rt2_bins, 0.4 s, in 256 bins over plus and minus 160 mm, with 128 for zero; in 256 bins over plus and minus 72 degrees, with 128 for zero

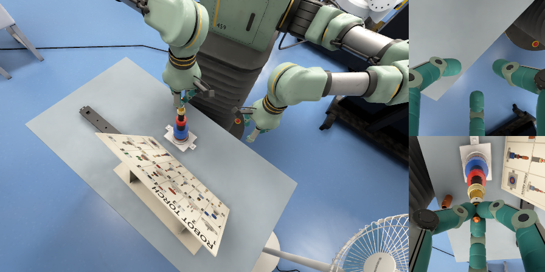R 444 -37 274, 0 0 -100, 64 -77 0, 3, tips 0 -10 146, 9 3 146, -7 6 145. L 396 203 199, -1 0 -100, -56 -83 1, 41, tips 0 28 146, 25 -14 146, -25 -14 146. Base. Camera 746 103 744, -43 -6 -90, -39 91 12

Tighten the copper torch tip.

0 128 128 128 128 128 38 255 128 128 128 128 128 128 128 127 128 128 128 128 128 128 128 181 128 128 128 128 128 128 128 128 128 128 128 128
